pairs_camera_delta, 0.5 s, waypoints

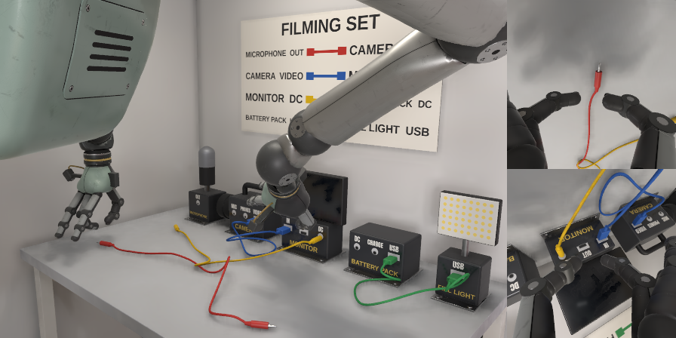R 78 101 979, 15 48 86, -77 -50 41, 24, tips 0 -22 144, 23 92 137, 0 20 146, -23 94 136. L -351 133 1088, -1 98 20, 42 -18 89, 25, tips 0 22 129, 23 -102 129, 0 -20 131, -23 -102 129. Base. Camera 395, 0 -98 -20

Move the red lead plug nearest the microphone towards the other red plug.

R: position x=-52 y=-42 z=-2 rotation rx=-0.1 ry=+0.1 rz=+0.0 grip=+5 thumb thumb_x=+0 thumb_y=-2 thumb_z=+1 index index_x=+0 index_y=+10 index_z=-8 middle middle_x=+0 middle_y=+3 middle_z=+0 ring ring_x=+0 ring_y=+7 ring_z=-6 | L: position x=-3 y=+15 z=+16 rotation rx=+0.5 ry=-0.1 rz=+0.1 grip=+1 thumb thumb_x=+0 thumb_y=+0 thumb_z=+0 middle middle_x=+0 middle_y=+0 middle_z=+0 ring ring_x=+0 ring_y=+0 ring_z=+0 | base forward=+0 left=+0 turn_left=+0.0
